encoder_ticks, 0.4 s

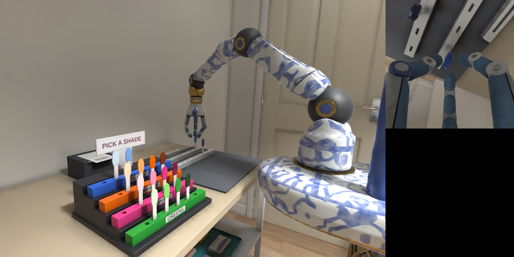R joints 7 47 -15 73 13 60 -24, 607 -159 100, 1 0 -100, 100 0 1, 28, tips 0 -20 147, 19 11 147, -20 11 146. Torso joints 516. Base. Camera 28 758 325, 53 -83 -18, -84 -55 3
2133,2588,1876,2882,2197,2736,1770,28,0,-20,147,19,11,147,-20,11,146,516,0,0,2048

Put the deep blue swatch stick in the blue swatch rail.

2134,2604,1880,2888,2200,2715,1769,12,0,-11,146,11,6,146,-14,8,147,516,0,0,2048
